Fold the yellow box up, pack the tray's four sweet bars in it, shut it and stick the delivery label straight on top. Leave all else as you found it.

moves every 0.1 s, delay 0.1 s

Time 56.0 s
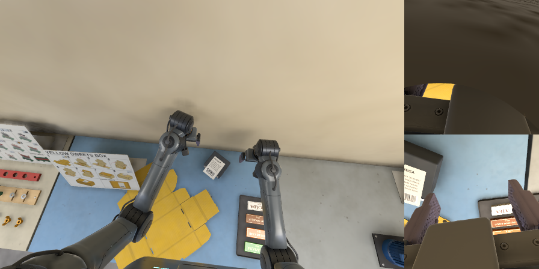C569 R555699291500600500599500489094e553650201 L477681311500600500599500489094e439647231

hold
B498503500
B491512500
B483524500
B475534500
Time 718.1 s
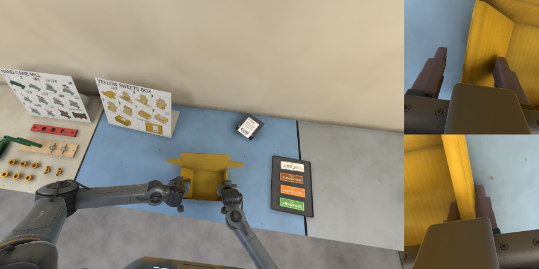C569 R533733265502595532600500494013e567647172 L475724269502594534600500496065e394631247

L496516500
L497515500e507502504
L498510500e506502504
L496506500500500501470e502501502
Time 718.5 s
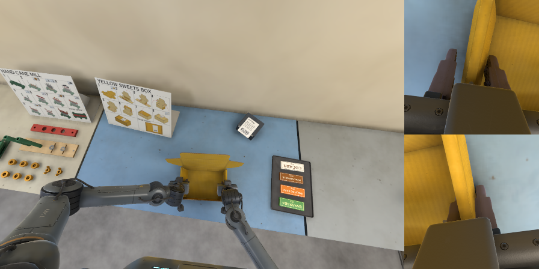C569 R533733265502595532600500494013e567647173 L475730269503594534600498495033e396631248

hold
hold
L493506499
hold
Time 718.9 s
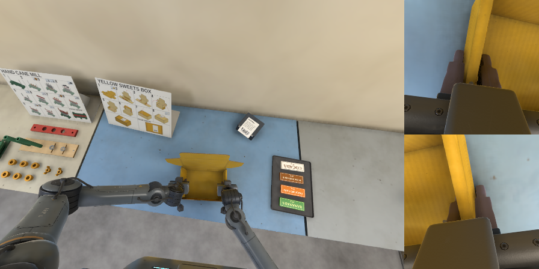C569 R532729265501595532600500495013e567643173 L474726269505594534600496497021e394626247

hold
hold
hold
hold
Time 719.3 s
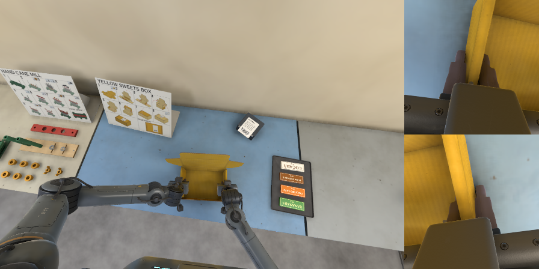C569 R532729265501595533600500495013e567643173 L474726269505594535600496497018e394626247

L496506499
hold
hold
L496503499500500504510
L496501499500500504506
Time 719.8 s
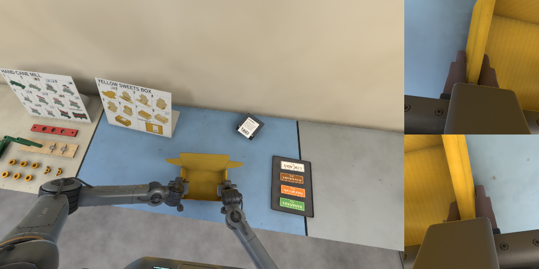C569 R532729265501595533600500495013e567643173 L474726269504594534600496497018e394626247

L496500499
hold
hold
hold
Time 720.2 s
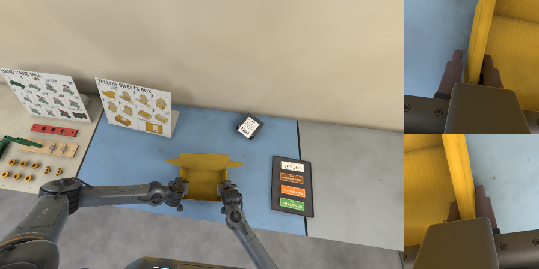C569 R532729265501595533600500495013e567643173 L473726268502594535600499497024e395627247

hold
L498499500499500501486
hold
L498500499
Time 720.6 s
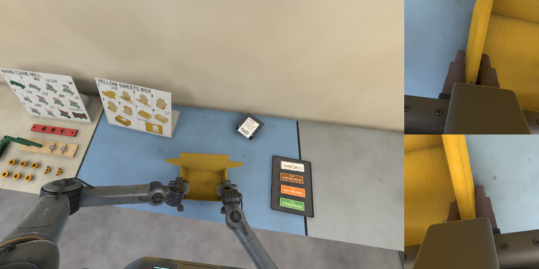C569 R532729265501595533600500495013e567643173 L473725269502594534600500497016e395627247

L499500499500499501493
hold
hold
L499500500500500501504
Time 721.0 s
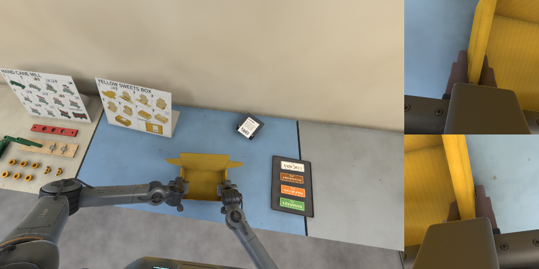C569 R532729265501595533600501496013e567643173 L473725268501594534600500497014e394627247

hold
hold
hold
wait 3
L500505499
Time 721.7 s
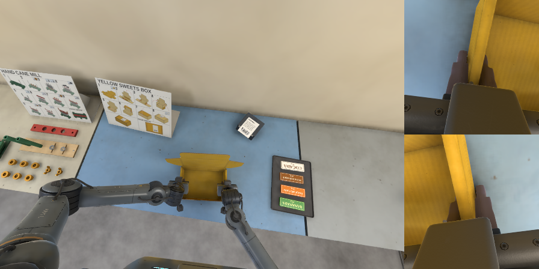C569 R532729266501595533600500495013e567643173 L473725268501594534600500497013e395627247

L500509499
L499512499
L499516499
L499518499
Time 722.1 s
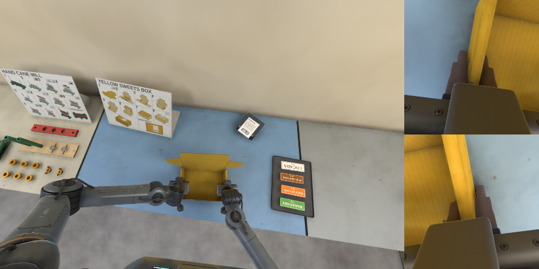C569 R532729265501595533600500495013e567643173 L473727269501594534600500496014e395627247

L500518499
L500518499
L500517499
hold
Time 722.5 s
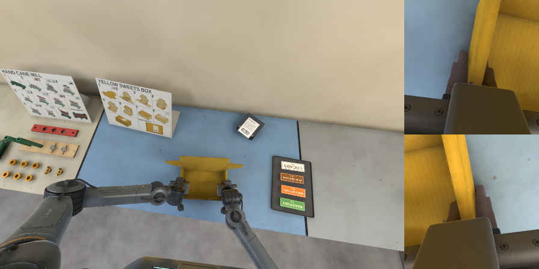C569 R532729265501595533600500495013e567643173 L473729269501594533600501496014e397628246

hold
hold
hold
R500502502502500500510 L499507500501500500510
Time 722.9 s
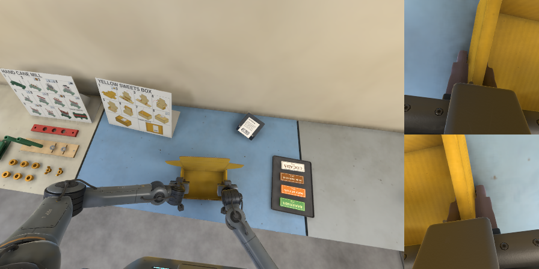C569 R532729265501595533600500495013e567643173 L473729268501594533600500497013e397629246

R500500504502499500518 L499500501502500500518
L500498502e501496506
R500500503
L501499502501501500500
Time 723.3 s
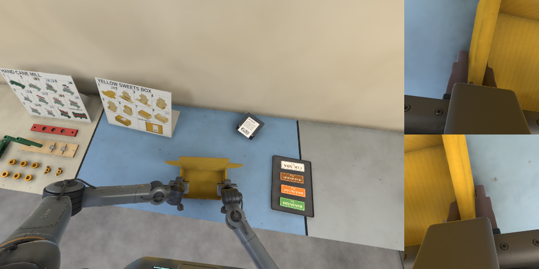C569 R531729266501594533600500496016e567643174 L473729269501594533600500497020e396628246

R500501501
hold
R500497500 L500496500
R500477500 L500475500
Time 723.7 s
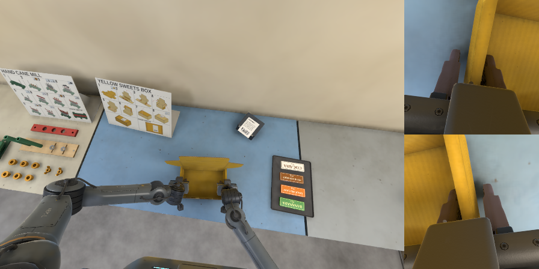C569 R531729267501594534600500496031e567643174 L473729269501594534600500496031e396628247

R500455501500500500527 L499452500
R503446500 L496444501502502498500e474485493
R508449498497500500500 L495449502503505496500e474480499
R516469495492500500500 L494468504505508494500e476472511
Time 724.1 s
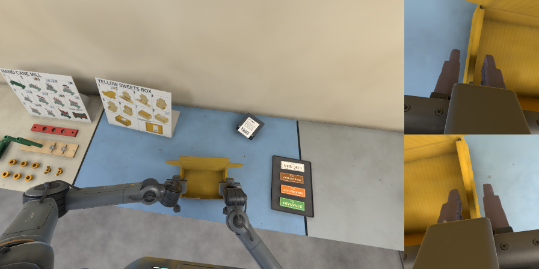C569 R532710266501594533600500496033e573642173 L472709269504593535600498494031e388624244

R525489493488500500500 L493486504507510493500e480468518
R529499491486500500500 L491493503508511492500
R534501489485500501500 L489492503509514490500
R545503486484500501500 L485491506512518487500
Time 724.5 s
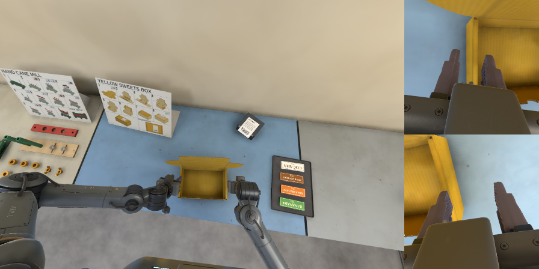C569 R544704263501599516600500497058e573642171 L469702270521588543597488477031e379611250

R545505485486506501500 L482489507515520484500
R533505489493518500500 L482486507515521483500
R519503494498521500500 L485487505512518487500
R508502498e496499497 L492493502506509493500
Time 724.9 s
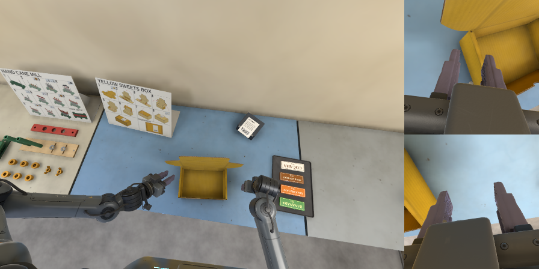C569 R559706258500600501599501484058e562642169 L462697273549573548584477450031e368599244

R503501500500503499500e497499497
R501500501e497499496
Re494499498
hold
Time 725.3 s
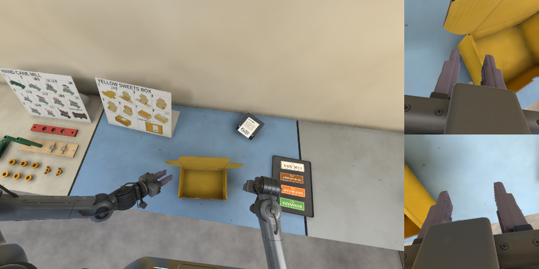C569 R561706258500600500597500474058e560642168 L460695273557567548578475442031e365596242

Re492500500
hold
Re491501502
R500500500
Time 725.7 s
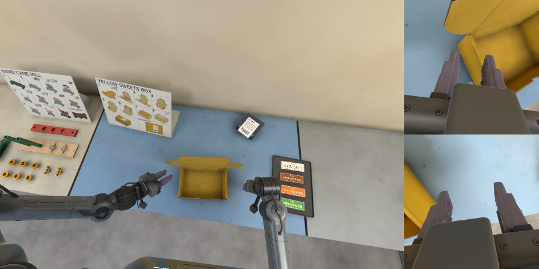C569 R561706258500600500597500474058e558642168 L460695273557567548578475442031e365596242

Re492501506
hold
R503501499500503500500e492502506 L499498501502502499504
R517504495500513500500e489501503 L494490504507510493500
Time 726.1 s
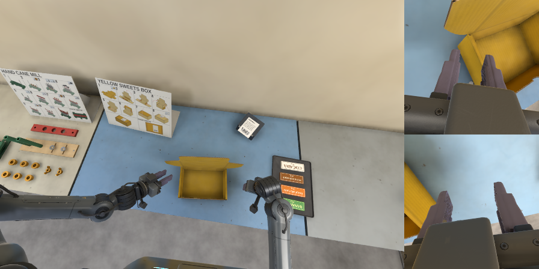C569 R561706258500600500596500474058e555642169 L460695273557566548578475442031e365597242

R530506491500523501500e487498499 L489482508512518487500
R535508489499527501500e487497499 L489477509514521484500
R537509489499528500500e488499502 L492474510514522484500
R539508489500528499500e489501505 L493469512515522484500
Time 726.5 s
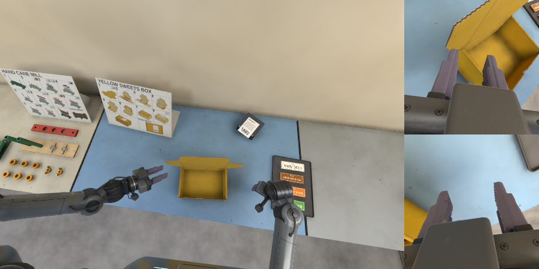C569 R571713253499600500581500441058e545645170 L453690278580545539553475419035e359594243

R538507489500528499500 L493465514515522484500
R538508489500528499500 L493463514514522484500
R539508490500528499500 L492462515514522484500
R539508489500527500500 L492463514514521484500
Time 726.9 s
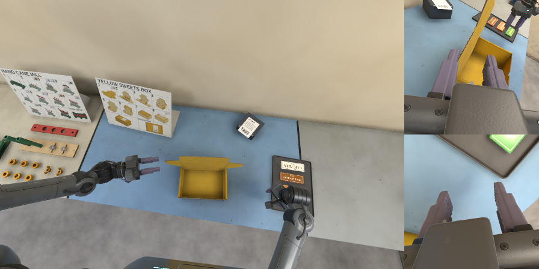C569 R591713249500600500550500413058e544642174 L453671283597518517520486403035e362587241

R539507489500527500500 L492467512513519486500
R538508489500528499500 L496481507508512491500
R538508489500528499500 L499494502
R539507488500527499500
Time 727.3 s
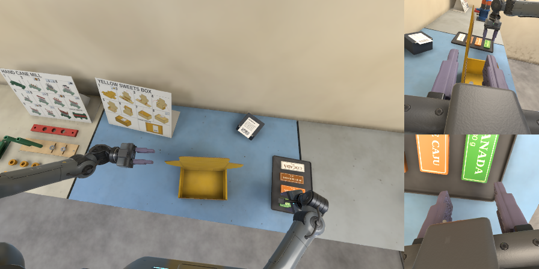C569 R608716244499600500510500400058e543645183 L450660287600500496496500400035e364588246

R535506490500525500500
R520504494499515500500
R506501498
hold
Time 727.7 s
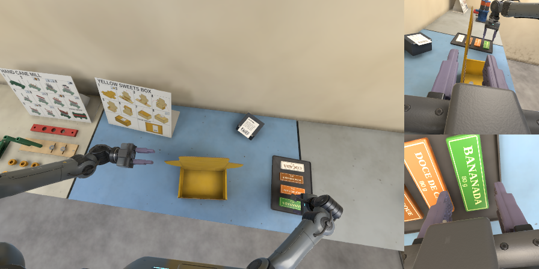C569 R620718241499600500480500402058e547646190 L450660287600500496496500400035e364589246

hold
hold
R500503500
R501515500e507500497
R502526500e512501497
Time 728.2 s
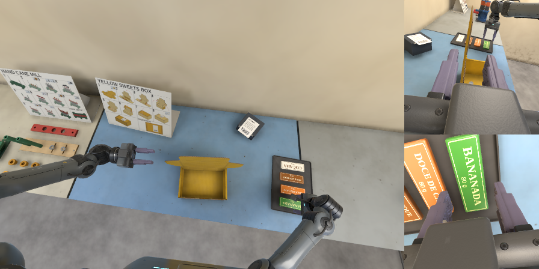C569 R620718241500600500481500402058e548646190 L450660287600500496496500400035e364589246

R501527500
R500522501501500500480
R500513501
hold
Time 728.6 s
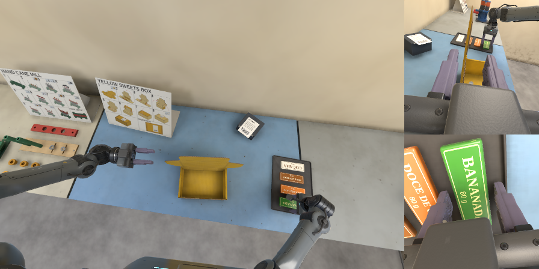C569 R620729241500600500481500402058e552647189 L450660287600500496496500400035e364589246

R500501500
hold
hold
hold
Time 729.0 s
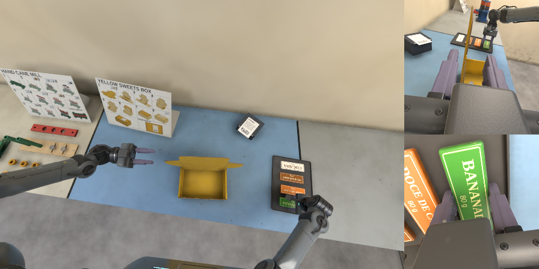C569 R621731241500600500481500402044e552647189 L450660287600500496496500400035e364589246

hold
R500501499500500500490
Re505500495
hold
R499490500e501499494
R496467502e489498498
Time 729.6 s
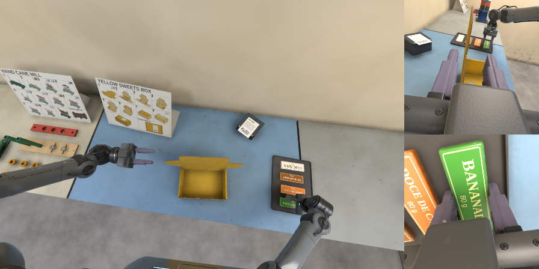C569 R620730241500600501481500402044e553647188 L450660287600500496496500400035e364589246

R492456502500496500500e480498502
R482467505500488500500e481498499
R473481507499480500500e485497492
R466489508499474500500
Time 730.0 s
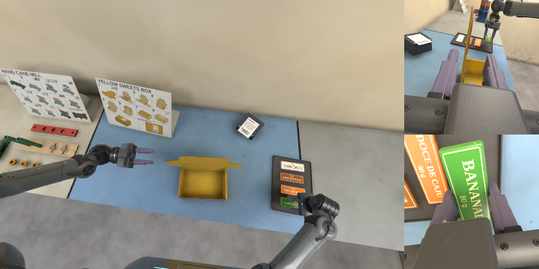C569 R615716242501600501493501400044e547646187 L450660287600500496496500400035e364589246

R462493511500471500500
R460494511500470501500
R460493511500470501500
R459493512500470500500
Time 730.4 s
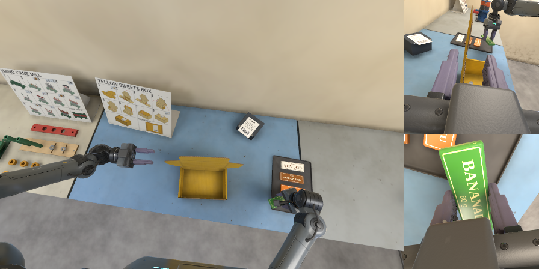C569 R600713246501600500531500405044e544644179 L450660287600500496496500400035e364589246

R459493511500470500500
R459493511500470501500
R458493512500470501500
R458493512500470501500
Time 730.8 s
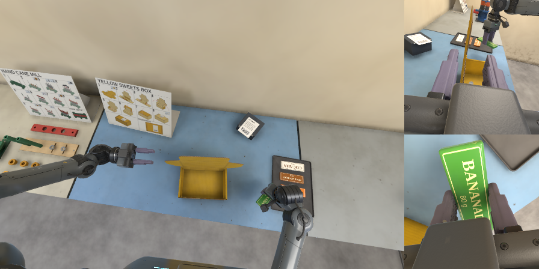C569 R582709251501600500570499429044e547642172 L450660287600500496496500400035e364589246

R461493511500470500500
R463494511500470500500
R463495509500471501500
R460496509500474501500
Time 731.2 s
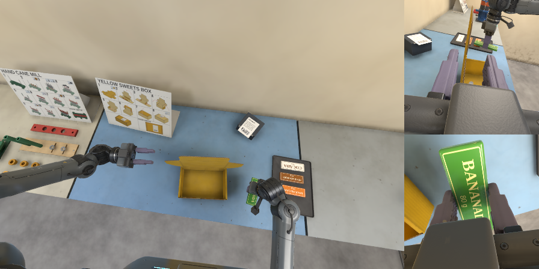C569 R562706256501600500596499473044e553642170 L450660287600500496496500400035e364589246

R453497509500481500500
R443497510500491500500
R435498508
R432499506500500501500
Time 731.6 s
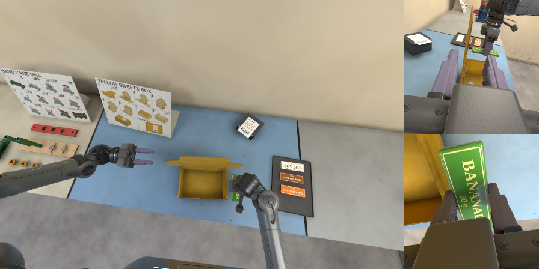C569 R539705260501600500600499496044e559644175 L450660287600500496496500400035e364589246

R432500506
R432501506
R432502508
R433504513
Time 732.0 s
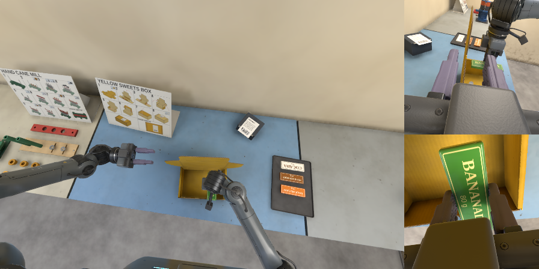C569 R509705262501600500600499496044e561647189 L450660287600500496496500400035e364589246

R447504514
R473501509
R494500502
L501500499
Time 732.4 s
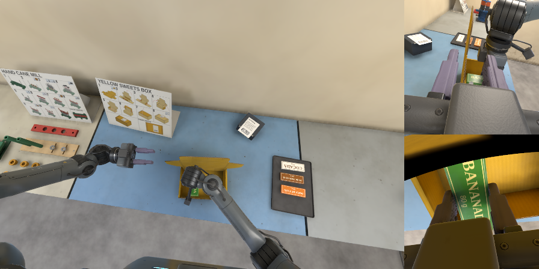C569 R491707266500600500600500496044e554647203 L450660287600500496496500400035e364589246

hold
R499507502
R500524504500499500500
R501537505e510498522
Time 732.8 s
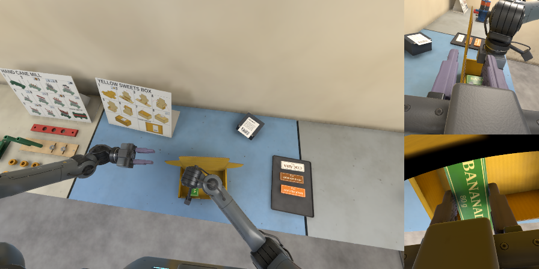C569 R491710266500600500600500496044e554647204 L450660287600500496496500400035e364589246

R501541503
R501538501
R500532499
R500523500500500500514
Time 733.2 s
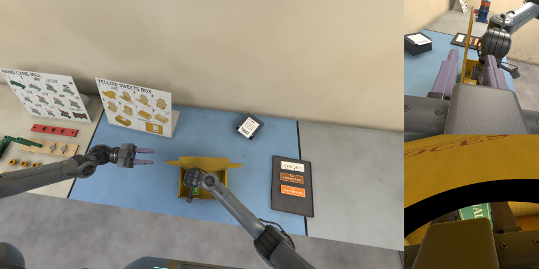C569 R492727267500600500600500497044e557646213 L450660287600500496496500400035e364589246

R500510501
hold
hold
hold
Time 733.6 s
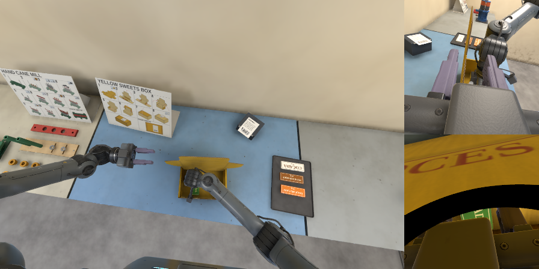C569 R492731267501600500600499497058e557646216 L450660287600500496496500400035e364589246

hold
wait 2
R500477497
R500453495500500501500
R506444494
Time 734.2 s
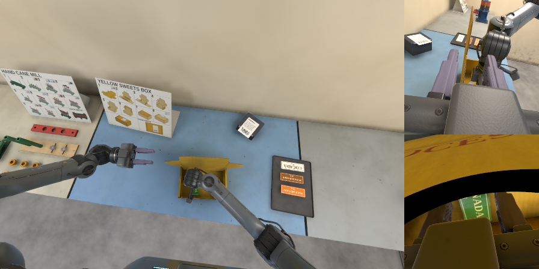C569 R491724266500600500600500497058e557646213 L450660287600500496496500400035e364589246

R516448494
R536467494500500499500
R556487495
R566497495
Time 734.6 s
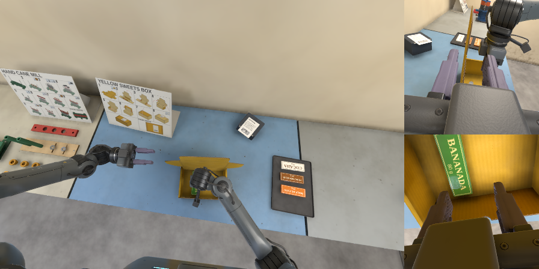C569 R503706264499600500600501497058e557648198 L450660287600500496496500400035e364589246

R566499495
R564499496e498496470
R565499496e490495475
R565500496
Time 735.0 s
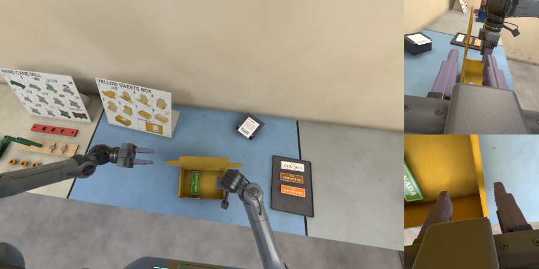C569 R531705262499600500600501497058e560646182 L450660287600500496496500400035e364589246

R563502495500502499500
R556504496500511500500
R548504497500520500500
R542505498500526499500
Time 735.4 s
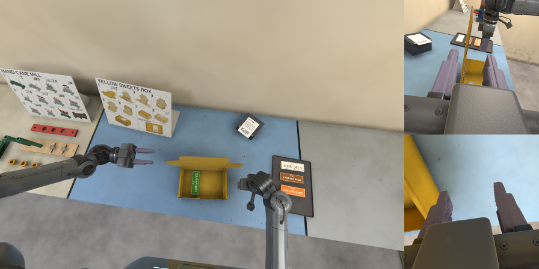C569 R557706261499600500599501486058e553644176 L450660287600500496496500400035e364589246

R539506498500528499500
R539507498500529499500
R540508498500529500500
R541508498500528500500
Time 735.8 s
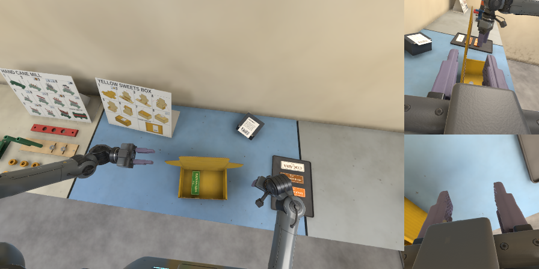C569 R575709260500600500584500446058e551644176 L450660287600500496496500400035e364589246

R541507498500528500500
R541508497500528499500
R541508497500528499500
R542508498500528499500
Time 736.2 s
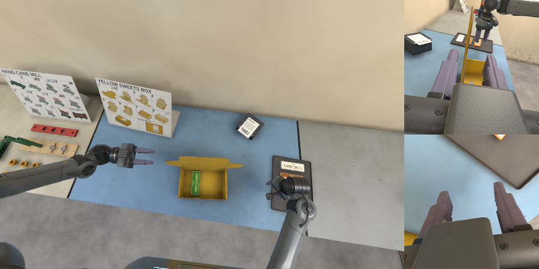C569 R591712259499600500558501419058e549645182 L450660287600500497497500400035e364589246

R542508498500528500500
R542507498500528500500
R541507498500528499500
R541508497500528499500
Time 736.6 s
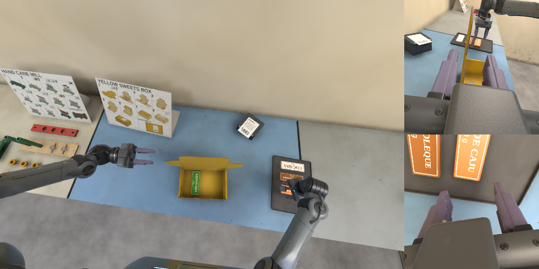C569 R612716258499600501513501401058e553647190 L450660287600500497497500400035e364589246

R538508497500526500500
R523504499500516500500
R508501500
hold
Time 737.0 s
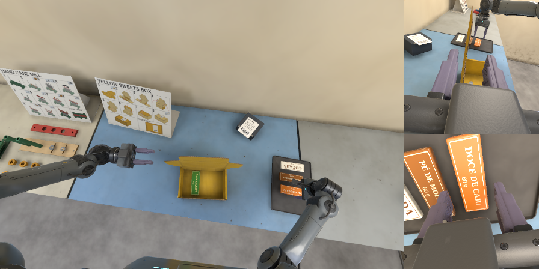C569 R625719257499600501483501402058e559648197 L450660287600500497497500400035e364589246

hold
R500514500500500499500
R500527500e514500496
R500528499e514500498
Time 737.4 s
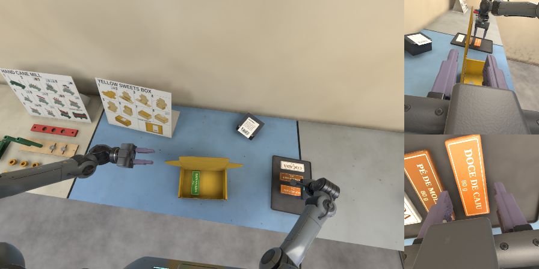C569 R624723257500600500483500402058e560648197 L450660287600500496496500400035e364589246

R501521500500500500480
R499512501
R500505501
hold
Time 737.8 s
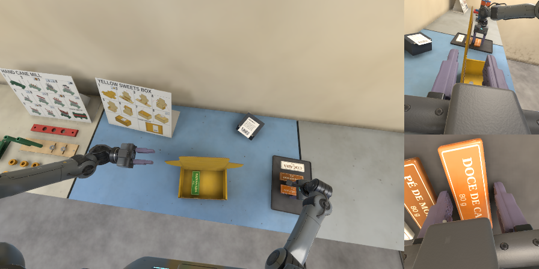C569 R625731257500600500483500402056e565647196 L450660287600500496496500400035e364589246

R500500500
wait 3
R500500500500500500490
hold
hold
R498476500
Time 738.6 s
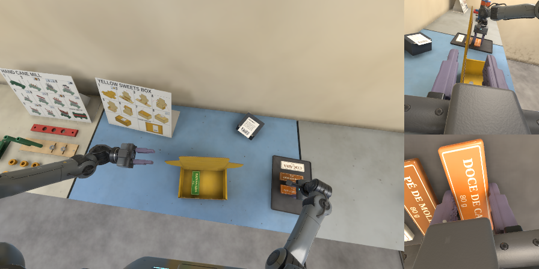C569 R625731257500600500483500402044e565647196 L450660287600500496496500400035e364589246

R494455500500499500500
R486460501500492500500
R476476501499484500500
R468487501499477500500
